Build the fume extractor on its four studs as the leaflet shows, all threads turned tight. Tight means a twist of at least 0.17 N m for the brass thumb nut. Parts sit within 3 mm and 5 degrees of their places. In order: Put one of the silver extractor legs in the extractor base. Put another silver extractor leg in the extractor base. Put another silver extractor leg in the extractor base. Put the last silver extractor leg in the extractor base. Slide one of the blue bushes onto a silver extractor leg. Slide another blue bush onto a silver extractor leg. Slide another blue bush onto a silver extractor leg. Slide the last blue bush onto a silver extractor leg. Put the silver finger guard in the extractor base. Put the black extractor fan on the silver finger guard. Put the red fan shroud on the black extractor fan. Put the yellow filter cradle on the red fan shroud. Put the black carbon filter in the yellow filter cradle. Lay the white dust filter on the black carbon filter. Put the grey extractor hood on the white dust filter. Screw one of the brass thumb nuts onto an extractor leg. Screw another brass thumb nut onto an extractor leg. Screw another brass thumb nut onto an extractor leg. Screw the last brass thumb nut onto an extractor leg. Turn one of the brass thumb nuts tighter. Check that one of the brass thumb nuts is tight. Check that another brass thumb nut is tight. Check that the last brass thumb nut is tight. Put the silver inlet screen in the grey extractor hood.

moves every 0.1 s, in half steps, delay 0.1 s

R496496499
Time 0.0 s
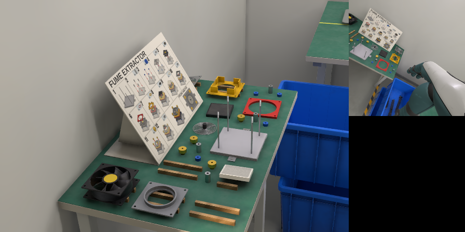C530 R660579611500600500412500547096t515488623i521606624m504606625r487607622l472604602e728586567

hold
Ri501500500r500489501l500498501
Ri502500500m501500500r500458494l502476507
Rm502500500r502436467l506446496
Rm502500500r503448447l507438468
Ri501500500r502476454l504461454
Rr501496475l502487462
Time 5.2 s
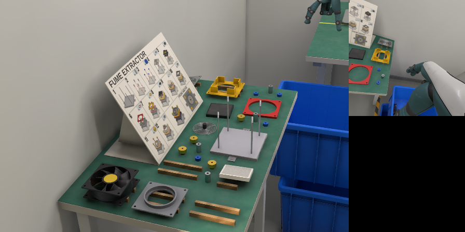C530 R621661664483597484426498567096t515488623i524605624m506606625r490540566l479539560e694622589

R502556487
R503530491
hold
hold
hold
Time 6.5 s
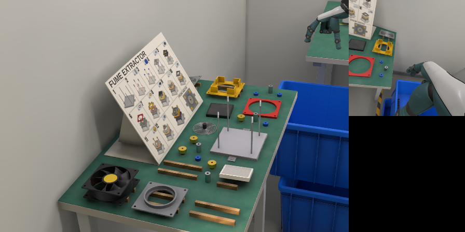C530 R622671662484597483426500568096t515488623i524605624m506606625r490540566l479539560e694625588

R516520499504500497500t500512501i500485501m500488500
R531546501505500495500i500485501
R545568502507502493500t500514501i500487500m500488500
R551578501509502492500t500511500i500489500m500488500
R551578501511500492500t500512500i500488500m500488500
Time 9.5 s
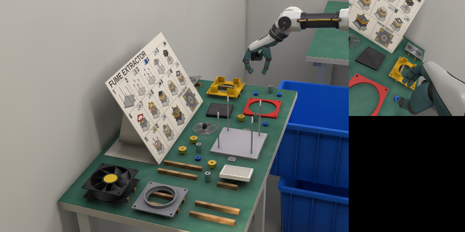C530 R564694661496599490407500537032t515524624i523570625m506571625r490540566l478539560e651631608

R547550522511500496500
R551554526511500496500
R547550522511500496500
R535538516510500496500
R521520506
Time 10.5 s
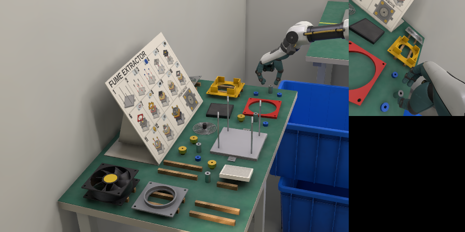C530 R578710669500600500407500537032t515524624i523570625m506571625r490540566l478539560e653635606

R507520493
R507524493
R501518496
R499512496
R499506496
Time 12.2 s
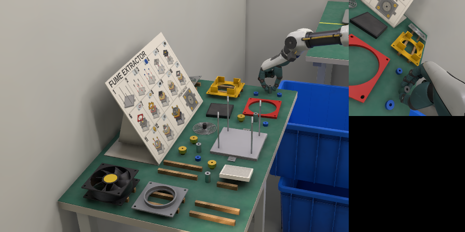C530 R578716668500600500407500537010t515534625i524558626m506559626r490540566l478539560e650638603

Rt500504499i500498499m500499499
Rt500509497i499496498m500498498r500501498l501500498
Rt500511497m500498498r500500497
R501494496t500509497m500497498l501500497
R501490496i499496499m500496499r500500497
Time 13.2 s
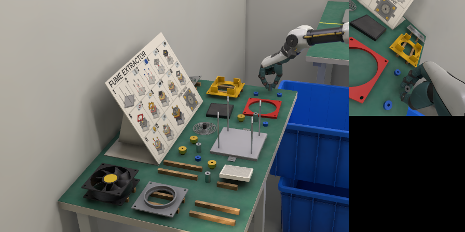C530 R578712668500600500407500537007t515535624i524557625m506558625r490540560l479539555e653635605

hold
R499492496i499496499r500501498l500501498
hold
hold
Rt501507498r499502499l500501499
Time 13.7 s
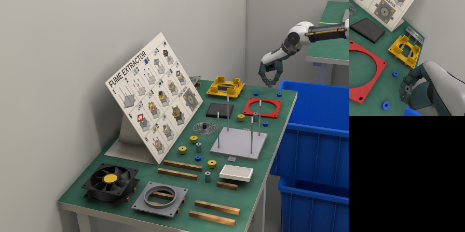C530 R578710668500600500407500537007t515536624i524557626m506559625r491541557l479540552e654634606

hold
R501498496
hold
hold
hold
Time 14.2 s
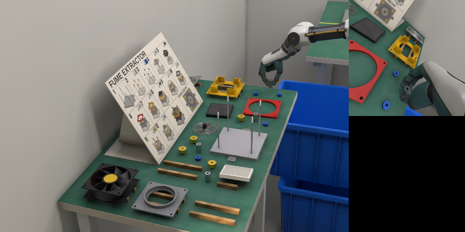C530 R579710668500600500407500537007t516535624i524557626m506558625r490542556l478541551e654634606

R488486480500496500500
R477476461500492500500
R463464440500488502500
R452456423500484502500
R446452414500482502500
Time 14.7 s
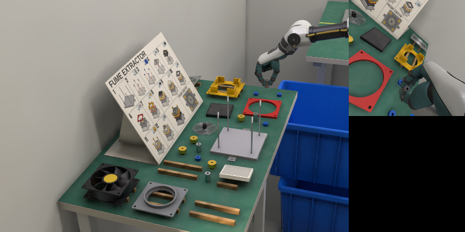C530 R571704657499600500404499529007t516535624i524557626m506558625r490542556l478541551e658633607

R444452412498482500500
R444452412498482500500
R442450413498480500500
R442450413498480502500
R442450413498482502500
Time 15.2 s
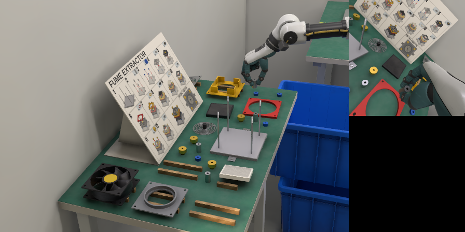C530 R556692635499600499401499512007t516535624i524557626m506558625r490542556l478541551e656635605

R444454414498482500500
R444454412498480500500
R444454410498480502500
R442454413498482502500
R442456413498482500500t499507498i499495498m500497499r500501500
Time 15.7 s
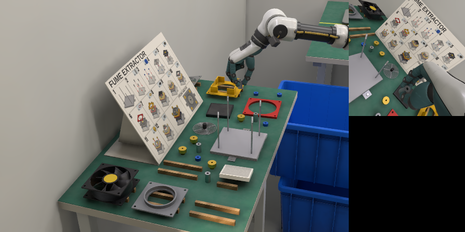C530 R541681613498600498400498496007t516535624i524557626m506558625r490542556l478541551e643646596

R447464416498482500500
R460486434498486500500
R474506458498492502500
R488510480500496500500
hold
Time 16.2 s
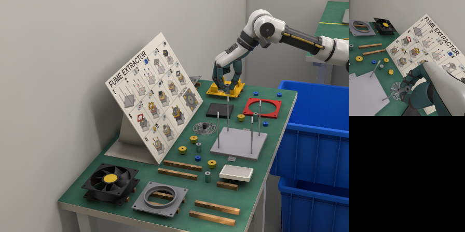C530 R532679599498600496401497485007t515535624i524557625m506559625r490543557l478541551e630652585

hold
hold
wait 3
R502498500
hold
hold
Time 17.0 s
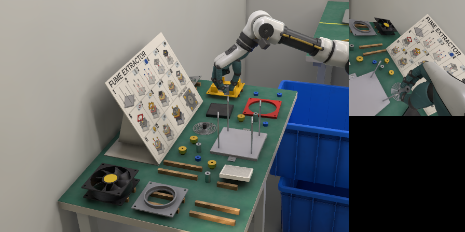C530 R532679600498600496401497485007t515535624i524557625m506559625r490543557l478541551e630652585

hold
R505496495505500503500
R507496493507500505500
R507498493t501507498m500496499
R503500495
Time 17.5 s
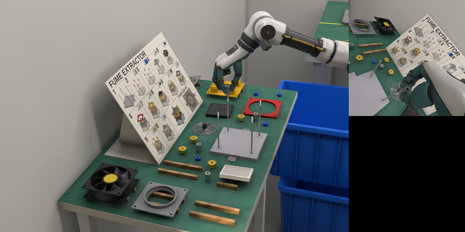C530 R532679599496600499401496485007t515535624i524557625m506559625r490543557l478541551e632653585

R502502498
R500504498
R500506498
R502508498
hold
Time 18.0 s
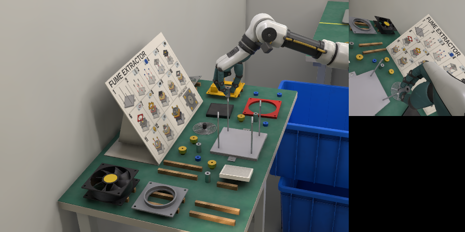C530 R532681599496600499401496485007t515535624i524557625m506558625r490543557l478541551e632654584

hold
hold
R500512498496500501500
R500530500489500498500
R500546502479498496500
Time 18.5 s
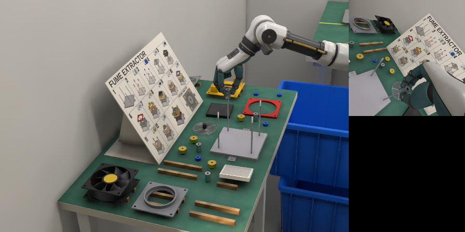C530 R533684599496600497401496485007t515535624i524557625m506558625r490543557l478541551e633654584

R499552504471498495500
R499556506467500496500
R501558504467500496500
R501560504471500497500
R500562502479498498500t500509498m500496498
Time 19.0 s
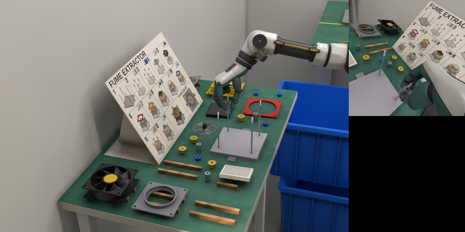C530 R532698600500596471401496485007t516535624i524557625m506558625r490543557l478541551e628651585

R502558500489500498500t500510497i499494498r500500499
R502552498496500499500t500511496m500495497l500501500
R502540498t500510497i499495498m500496498
R502528498t500505499i499497499m500497499
R502512498t500502500i500499500m500499500l500499500
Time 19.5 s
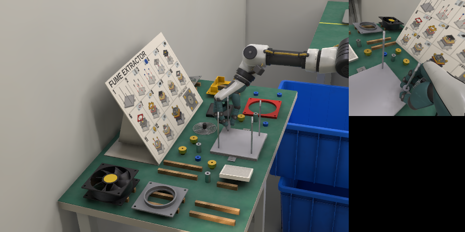C530 R533712600502593463401496485007t516535624i524557625m506558625r490543556l478542551e621651582

Rt500499500i500501500m500501500
Rt500497500i500503500m500503500
Rt500495500i500505500m500506500
Rt500491500i500510500m500510501r500498503l501499504
R502496498t500494500i499508500m500507500r500498506l501499503
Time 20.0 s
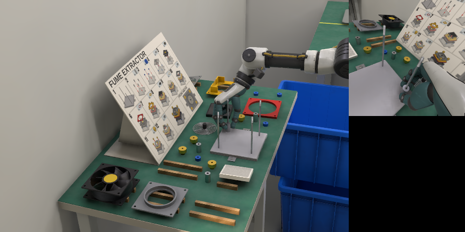C530 R532714600502593464401496485016t516531625i524561626m506563625r490543556l478541551e621651582

Ri499505500m500503500r500499505l501499506
Rr500500503
Rr500500502l500500503
Rr500500502l500500502
Rr500500502l500500502
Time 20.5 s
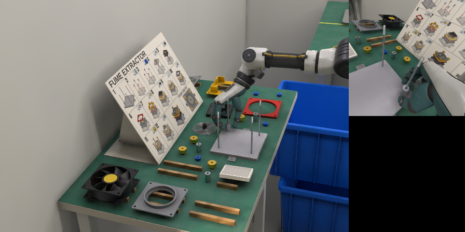C530 R532714600502593464401496485026t515526624i523568626m506567625r490541563l478540558e621651582

Rr500500502
Rr500500502
Rl501499501
hold
Rr500499501
hold
R500484510506494501500t500497500i500503500m500503500
R498464533514484502500
R511452553523470504500i500502500
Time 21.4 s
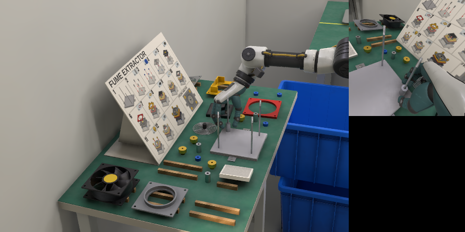C530 R532711603503595468402496480030t515524624i524570626m506569625r490540566l479539560e620649583

R544460563527460505500
R577478557530456507500
R599496543530456509500
R598510525524460510500
R584520514520468511500
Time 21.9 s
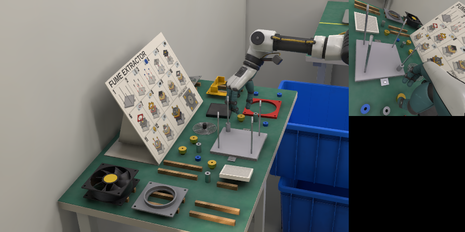C530 R550708617503600494416500446032t515523624i524570626m506570625r490540566l479539560e634646593

R554518505514478508500
R524508500
hold
hold
R499498496
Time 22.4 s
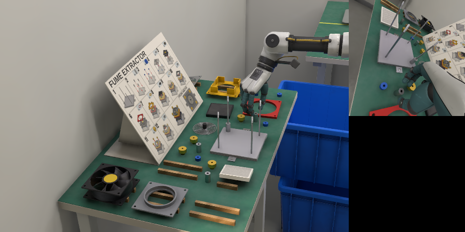C530 R557710618500600500422500438032t515523624i524570626m506570625r490540566l479539560e642646596

hold
hold
R502498498
hold
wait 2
R501506496
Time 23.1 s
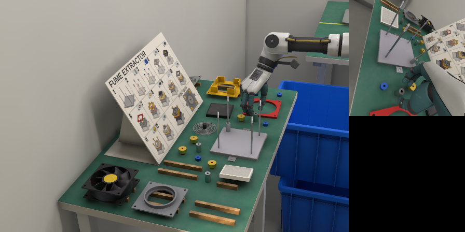C530 R557711618500600500422500438032t515523624i524570626m506570625r490540566l479539560e642646596

R501514496
R501518496
R502518498
R502514498
R502508498
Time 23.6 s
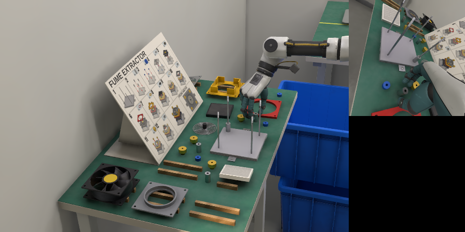C530 R557716618500600500422500438032t515523624i524570626m506570625r490540566l479539560e640648594

hold
hold
Rt500506500i500494500m500495500
hold
Ri500494500
Rt500505500i500494500m500495500
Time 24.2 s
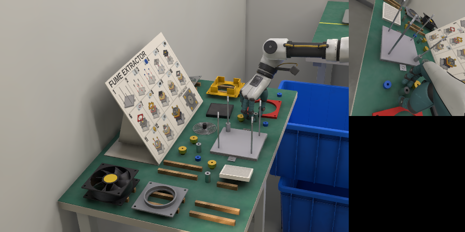C530 R557716618500600500422500438023t515528624i524565626m506566625r490540566l479539560e640648593

Ri500494500m500495500
Rt500504500i500494500m500495500
Rt499505500i500494500m500495500
Rt499505500i500494500m500495500
Rt500503500i500493500m500495500
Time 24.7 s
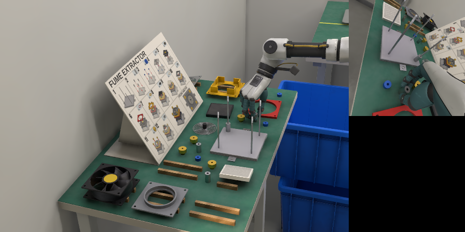C530 R557716618500600500422500438010t515533625i524557626m506559626r490540566l479539560e640648593

Rt501504499i500498499m500499499
Rt501509497i499497498m500498498r500500499l500501498
Rt502513495i498496497m500497497r500500497l501500497
Rt502513496i498494498m500495498
R500494498t502511497i498493498r500500497l501500497
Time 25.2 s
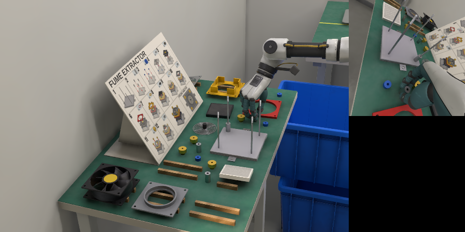C530 R557716618500600500422500438007t515536624i524556626m506559625r490540563l479539557e640648593

R500488498t501510497i499493497r500500497
R502480498l500500497
R502474498r500500497l500500498
R502472498
R502474498t502511496r500501497l500501498
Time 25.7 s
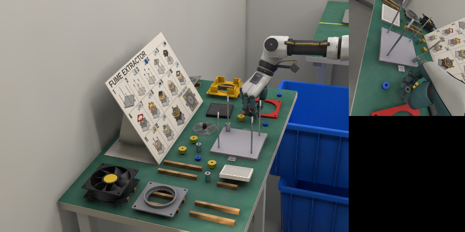C530 R557713618500600500422500438007t514535624i524555625m506559625r490540560l479539554e641647595

R502482498
hold
Rt503510497i498494498r499501499l500501499
hold
hold
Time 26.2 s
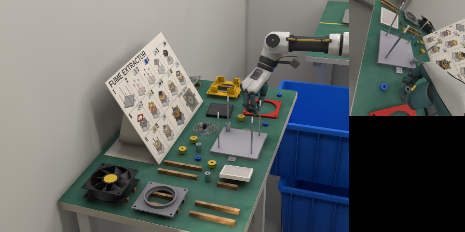C530 R557710618500600500422500438007t515535624i524556625m506558625r490541557l478541552e642646596

Rr500501499l500501499
hold
R500496500
Rr500501499
hold
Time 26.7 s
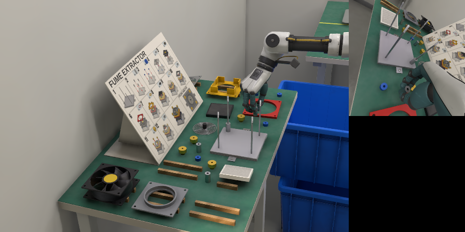C530 R557710618500600500422500438007t515535624i524556625m506558625r490542556l478542551e642646596

hold
R492482487500498500500
R484466478500494502500
R474444468498490502500
R471428460498488502500
R472416456498486502500
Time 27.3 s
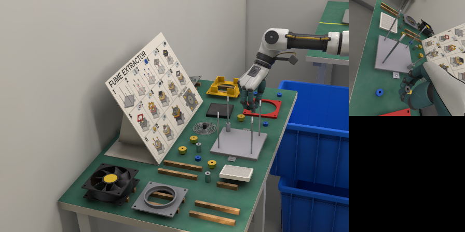C530 R553702613499600499425499434007t515535624i524556625m506558625r490543556l478542551e640645596

R479412451498484502500
R492416443498482502500
R504424432498482502500
R524436429498482502500
R537448433498486500500
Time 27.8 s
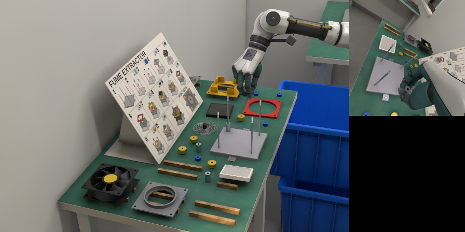C530 R550682599497600498435497424007t515535624i524556625m506558625r490543556l478542551e643641600

R536474449498490500500
R527500467496494501500
R513508483
hold
hold
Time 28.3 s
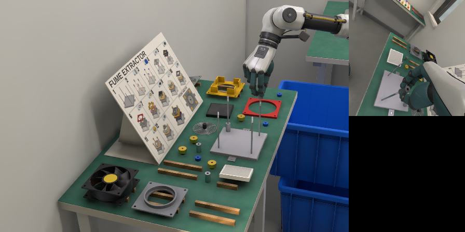C530 R557679590497600497441495420007t515535624i524556625m506558625r490543556l478542551e649638603

hold
R500498498
hold
R500500498
hold
hold
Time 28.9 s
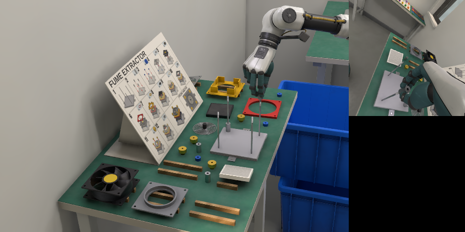C530 R557679590497600496441495420007t515535624i524556625m506558625r490543556l478542551e649638603

Rm499494497
hold
hold
R502494498502500502500
R503494495505500503500
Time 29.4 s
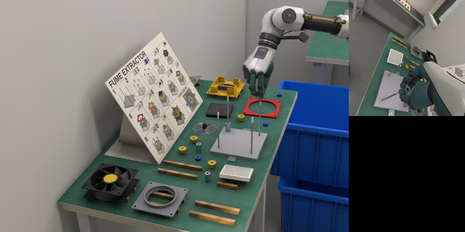C530 R557679590496600496441495420006t516535624i524556625m505557624r490543556l478542551e649638603

R503496495505500503500
R502500498
R500504498
R500506498
R500506498t501510497m501496498
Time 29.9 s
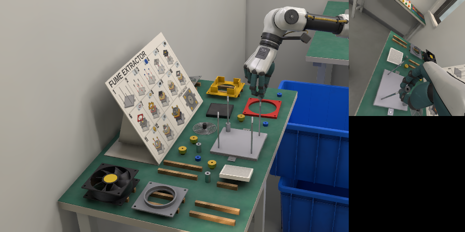C530 R557680590495600499441496420006t516535624i524556625m505557624r490543556l478542551e650638603

R502506498
R501504496
hold
R500498498
hold
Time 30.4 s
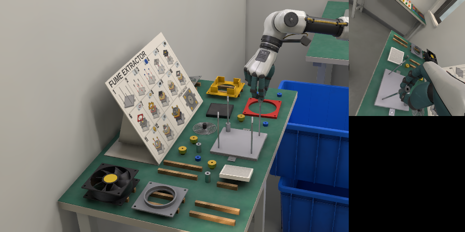C530 R557682590495600499441496420007t515535624i524556625m507558625r490543556l478542551e650639602

hold
R498512498497500494500
R498530500492500489500
R496546501487500482500
R494552503481498475500
R494554503481498471500
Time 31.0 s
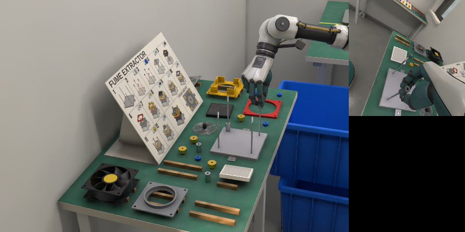C530 R557690590507599489440496420007t515535624i524556626m507558625r490543556l478542551e642646595

R494556503481498471500
R494558501483498475500
R496560501486498480500
R500560498492500487500
R500554498
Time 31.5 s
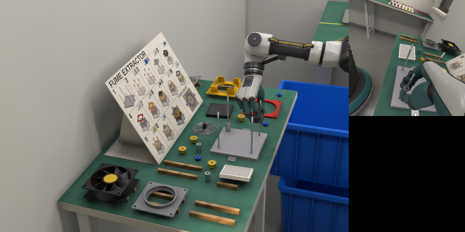C530 R556707590527593475441496420007t516535624i524556626m507558624r490543556l478542551e624650585

R502542498
R502528498t501507498i499494498m499496499
R502514498t500503499i500498499m500499499
Rt500499500i500501500m500501500
Rt500497500i500504500m501504500
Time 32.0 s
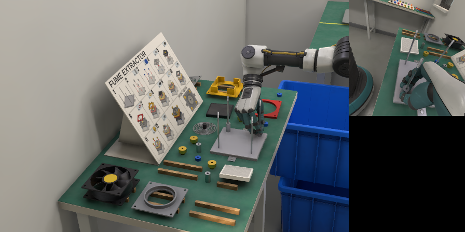C530 R556713590527593475441496420008t515534624i525557626m506558624r490543556l478542551e620650582

Rt500495500i500505500m500506500
Rt500491500i500512500m500510501r500500503l500498504
Rt500494500i499509500m500506501r500499504l500499503
Ri499505500m500503501r500498507l501498506
Rr500499504l501500503
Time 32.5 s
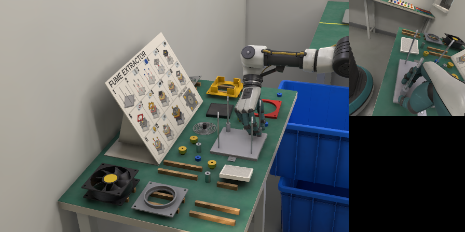C530 R556713590527593475440496420027t515526624i524568626m507568625r490541560l478540555e620650582

Rr500500504l500500503
Rr500500502l500500502
Rr500500502
Rr500500502
Rr500500502l501500501
hold
Rr500499501
Rl500499501
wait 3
R504494497
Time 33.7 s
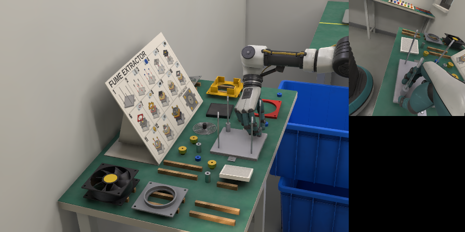C530 R556713590527593475440496420026t515526624i524568626m507567625r490540566l479539560e620650582

hold
hold
hold
R492466499503498504500t500497500i500503500m500503500
R482434501505496507500
